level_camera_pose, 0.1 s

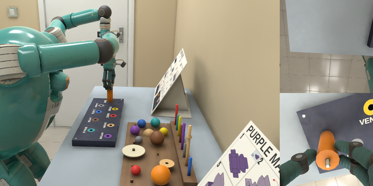R -140 406 1300, 0 100 0, -23 0 -97, 25, tips 0 -21 145, 12 19 147, -12 21 146. L -186 292 1503, 0 100 0, -1 0 -100, 126, tips 0 75 145, 12 -74 147, -12 -74 147. Base. Camera 508, 1 32 95, 100 -3 0
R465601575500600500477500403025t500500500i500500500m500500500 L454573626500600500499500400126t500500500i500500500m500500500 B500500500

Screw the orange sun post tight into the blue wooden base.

R465601575500600500445500416008t500506498i500495498m500495498
